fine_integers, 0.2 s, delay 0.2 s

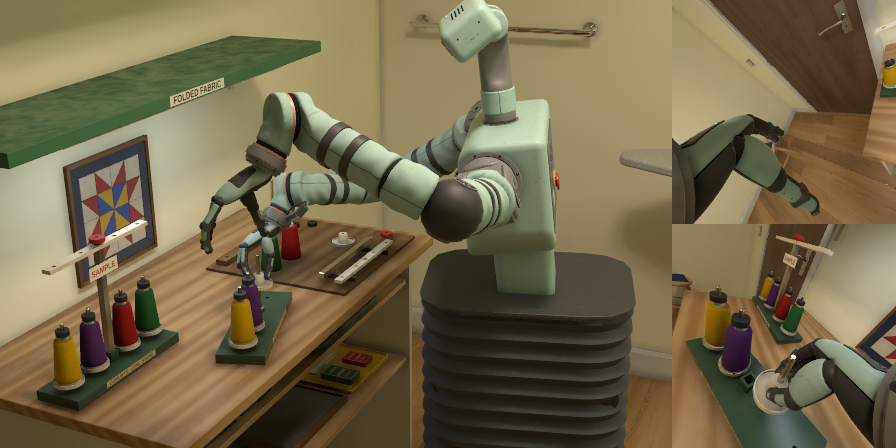R 537 9 106, -17 36 -92, 90 44 1, 17, tips 13 25 104, 18 54 105, 3 55 106. L 409 522 394, 0 0 -100, -71 -71 0, 81, tips 13 10 103, 18 -89 104, 3 -90 105. Base. Camera -63 1917 948, 21 -92 -34, -98 -21 -3
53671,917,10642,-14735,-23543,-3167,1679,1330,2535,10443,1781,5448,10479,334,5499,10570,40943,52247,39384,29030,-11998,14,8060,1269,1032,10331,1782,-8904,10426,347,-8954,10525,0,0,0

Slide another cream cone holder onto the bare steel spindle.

53647,951,5785,-14755,-23552,-3178,183,1346,3273,10233,1805,5038,10394,309,5099,10369,40932,52243,39397,29032,-11998,10,8060,1268,1032,10331,1784,-8904,10426,347,-8954,10525,-14,-2,1
